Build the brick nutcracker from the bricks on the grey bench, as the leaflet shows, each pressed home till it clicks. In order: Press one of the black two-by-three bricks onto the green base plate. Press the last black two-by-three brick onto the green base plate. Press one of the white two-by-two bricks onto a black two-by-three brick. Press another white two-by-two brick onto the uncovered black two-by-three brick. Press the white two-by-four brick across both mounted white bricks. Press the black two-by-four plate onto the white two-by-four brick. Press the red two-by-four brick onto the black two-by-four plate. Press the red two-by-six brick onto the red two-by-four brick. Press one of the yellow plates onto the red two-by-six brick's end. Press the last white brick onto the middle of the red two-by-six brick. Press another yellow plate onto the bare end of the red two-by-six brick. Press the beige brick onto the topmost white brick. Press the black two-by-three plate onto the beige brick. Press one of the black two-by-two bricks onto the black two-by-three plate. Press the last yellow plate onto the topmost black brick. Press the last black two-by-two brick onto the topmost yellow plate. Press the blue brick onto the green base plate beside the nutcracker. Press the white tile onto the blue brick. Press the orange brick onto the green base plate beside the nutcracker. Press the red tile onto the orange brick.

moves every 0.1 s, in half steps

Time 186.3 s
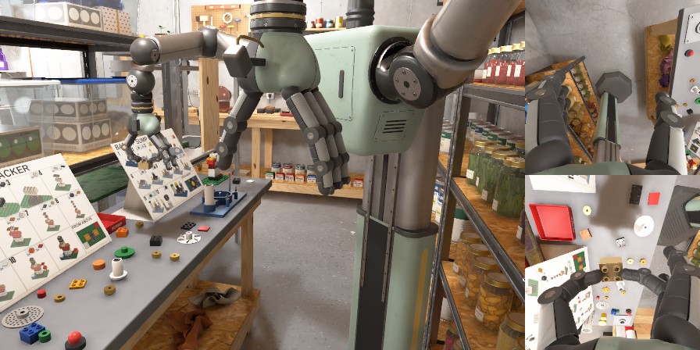C514 R415560532500600500598500482025t500477629i523579644m500519631r477579644e457473589 L505524361500600500415500552126t500576645i523426647m500426647r477426647e579447366

R460448559500540500500i500499501r500499501
R463458549502532500500e506478498
R466466536502522500500e501474488
R472472524502516500500e499480486
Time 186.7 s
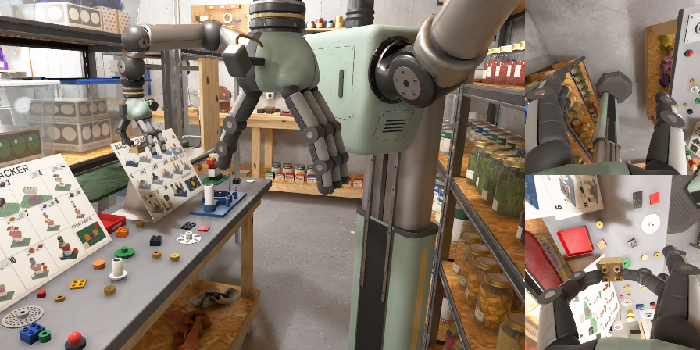C514 R406552542500600500592500460025t500477629i523578645m500519631r477578645e460468591 L505524361500600500415500552126t500576645i523426647m500426647r477426647e579447366

R479482516500512500500e497490488
R487488511500508502500
R494492506
hold
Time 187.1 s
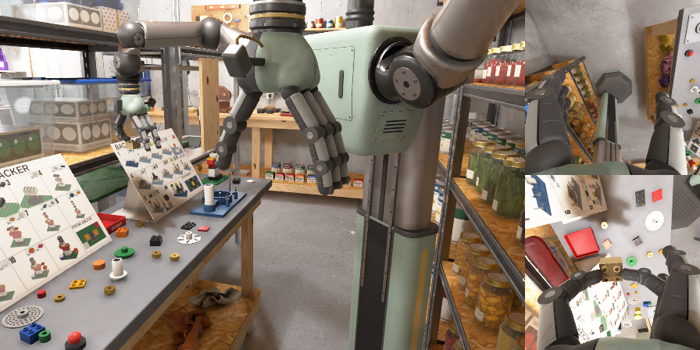C514 R403550544500600500590500455025t500477629i523578645m500519631r477578645e460466590 L505524361500600500415500552126t500576645i523426647m500426647r477426647e579447366

hold
hold
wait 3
R504500498
hold
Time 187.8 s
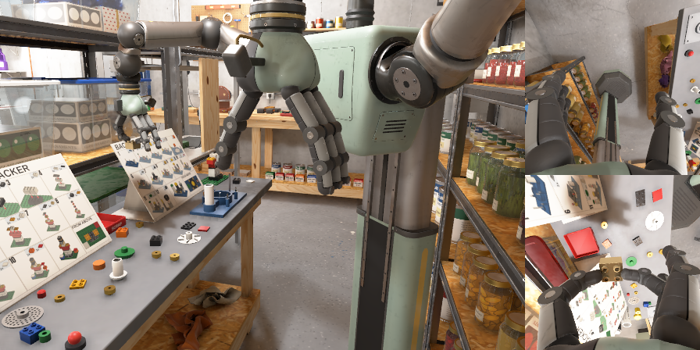C514 R403550543499600500590500456025t500477629i523578645m500519631r477578645e460466590 L505524361500600500415500552126t500576645i523426647m500426647r477426647e579447366

R502498500
hold
hold
B501495493
B502487480
